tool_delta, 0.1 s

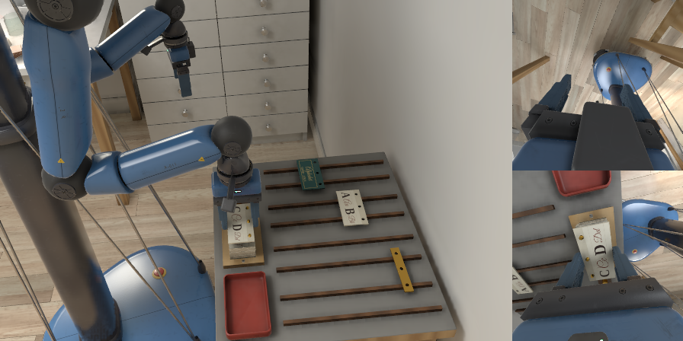R -76 811 762, -1 100 0, -100 -1 -7, 54. L -249 789 1281, 0 100 0, 29 0 -96, 94. Base. Camera 880, -3 66 75, 100 5 0

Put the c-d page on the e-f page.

R500500508500500500512 B500500500
